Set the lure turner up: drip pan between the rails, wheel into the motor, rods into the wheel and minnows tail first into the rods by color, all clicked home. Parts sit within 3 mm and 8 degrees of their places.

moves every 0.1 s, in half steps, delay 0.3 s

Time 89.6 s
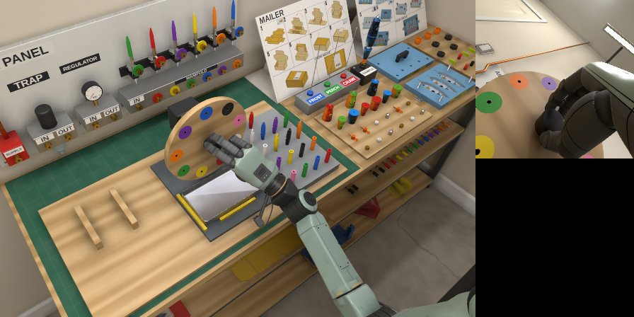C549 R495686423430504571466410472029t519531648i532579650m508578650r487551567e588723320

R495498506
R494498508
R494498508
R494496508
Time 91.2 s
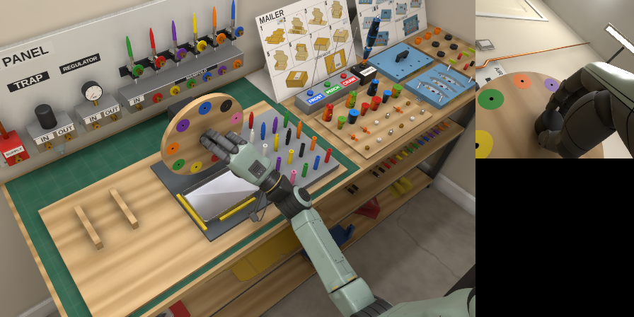C549 R493686427431503573465411470029t521531648i531580650m507577649r487551567e586722323

R488498514
R487498515t503543482i497477492m499482491
hold
hold
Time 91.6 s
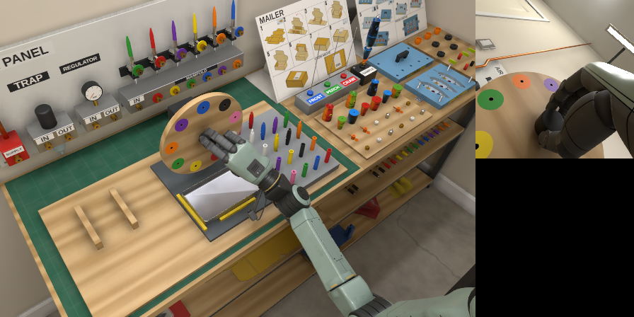C549 R492686428431502573465411470029t521530648i531580650m508577649r487551567e585722324

R492498509
R496498505
R500498500
R502498494
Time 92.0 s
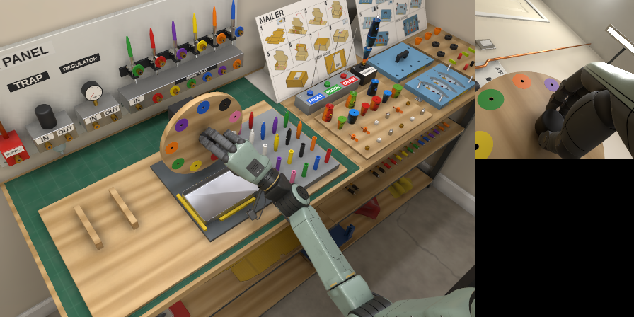C549 R492686428431502572465411470029t521530648i531579650m507577649r487551567e585721325

hold
hold
R503498497501500498500t503534489i498483495m501487494
R501498498t501512498i499494499m500495499
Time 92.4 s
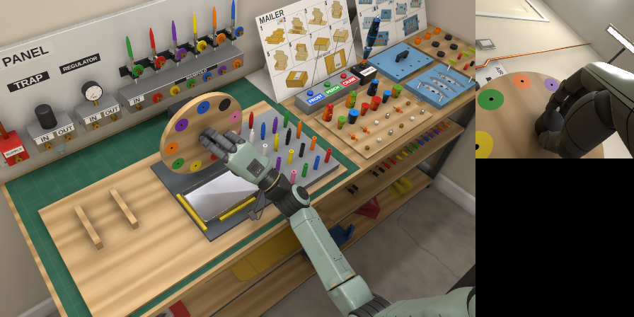C549 R492686428431502573465411470029t521530648i531579650m507577649r487551567e585722324

R500498497500500500500t499500500i499500500m499500500
R500500497t499500500i500501500m499501500
R505500494t500500499
R513500485i500501500m500502500
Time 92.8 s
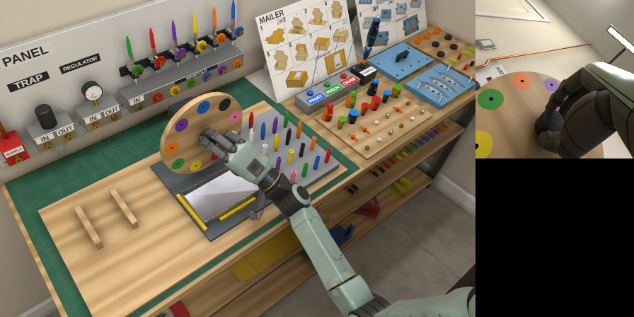C549 R492686428431502573465412469030t521529648i531580650m507577649r487551567e585722324

R526500472t500499500i500503500m500503500
R538500464t500495500i500507500m501507500r500499503
R547500466t499494501i500508500m501510501r500497507
R549500473t499497500m502508501r500497508
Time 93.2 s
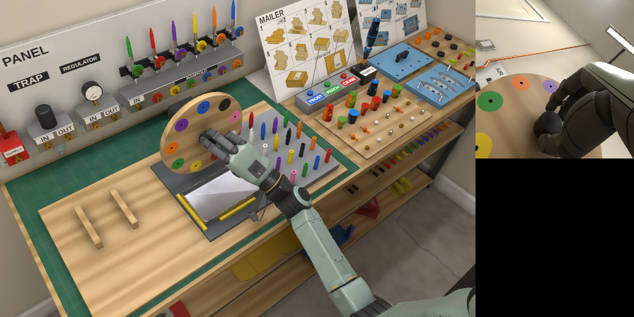C549 R493685426431502573465412469034t521526648i531581650m506578649r487551567e586722323

R537500481r500499507
R522500490r500500505
hold
R503500500r500500502
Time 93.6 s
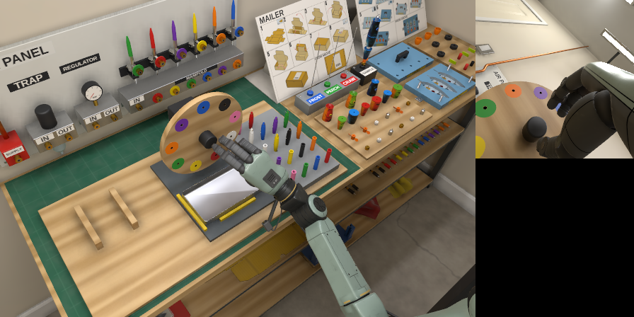C549 R503685419431503573465412470048t520521649i531589650m507588650r487548574e592725314

hold
R500500500
hold
hold
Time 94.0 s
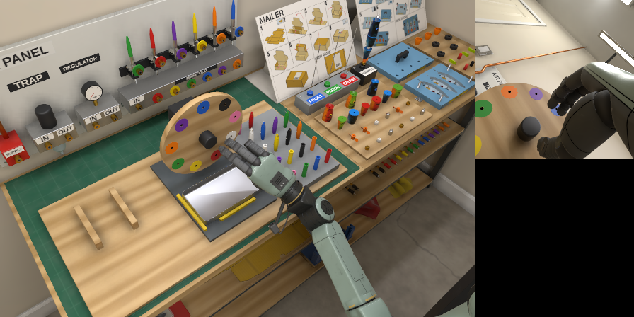C549 R506685418431502573465412470048t520522648i531590650m508589650r487548579e594725312

R499502502
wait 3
Rt500499501i500502501
Rt500492502i498511502m499489494
Rt499480502i494523501m498474476
Rt500472499i492528498m499466454
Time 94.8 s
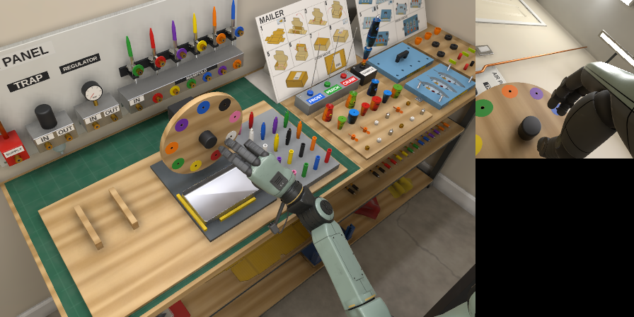C549 R505686418431502573465412469048t520522648i531590650m508589650r487548580e593725312

Rt500475497i492522496m501478450
Ri494511497m501493470
Rm501499488
Ri499501500m500499496
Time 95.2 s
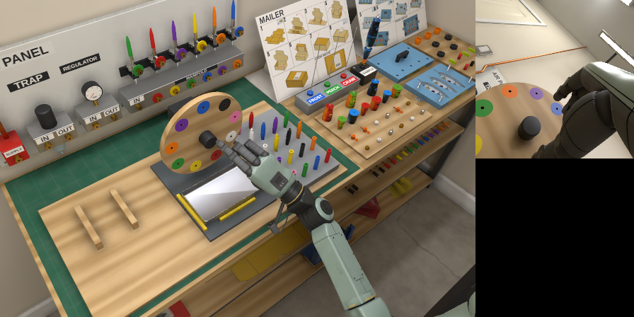C549 R505686418431502573465412469070t519497650i524618651m507556612r487548580e593725312

hold
Rt500506501i500494502m500500499
R509502502498500499500t500509501i500491501
R520504504494502498500t500511501i500489501
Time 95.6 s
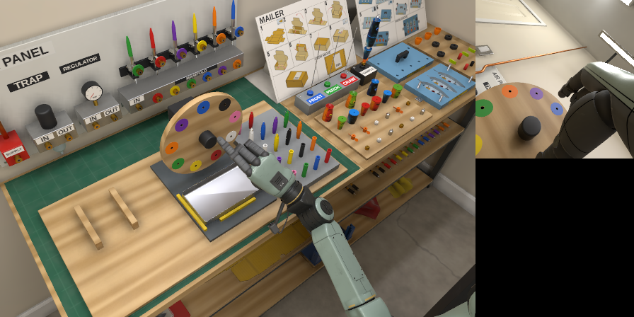C549 R505686418431502573465412469082t519487648i519625648m508552590r487548580e593725312

R539510504487504494500t500510500i500490500
R555514506482506490500t500511500i500491500
R556514508478508489500t500511500i500490500
R553514508473510488500t500511500i500490500
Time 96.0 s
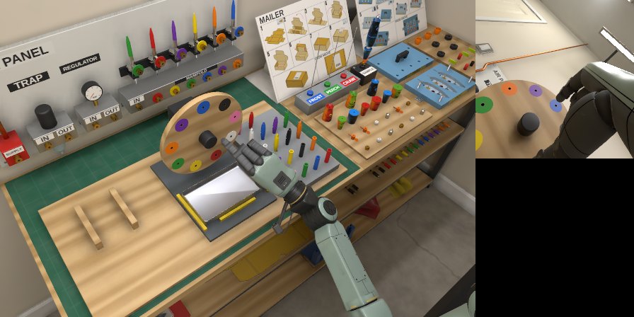C549 R509687419432506573463411473065t519498649i520612650m508552590r487548580e594726312

R550514508472510487500t500511500i500490500
R549514510472510487500t500510500i500490500
R548514508472510487500t500509500i500489500
R549514510469510484500t500509500i500489500
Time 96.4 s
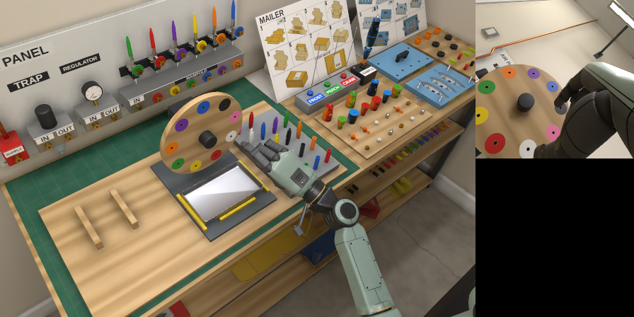C549 R521691421438525574454412491045t519512649i520600650m508552590r487548580e598727306

R551516511466512485500t500509500
R549514510464514483500t500509500i500494500
R545512509461514481500t500501499i500494499
R544510510457514480500t501513497i502481496m500500497r500500498
